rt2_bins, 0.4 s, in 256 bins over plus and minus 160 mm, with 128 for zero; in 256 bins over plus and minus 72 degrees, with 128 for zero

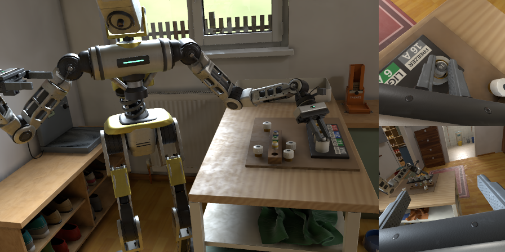R 314 -298 388, 37 93 -7, 93 -37 -1, 110. L 413 593 77, 73 4 -68, 5 -100 0, 21. Base. Camera 1417 -118 599, -91 21 -36, 26 96 -9

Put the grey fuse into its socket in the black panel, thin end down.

0 128 128 128 128 128 128 0 128 128 129 128 128 128 176 128 128 128
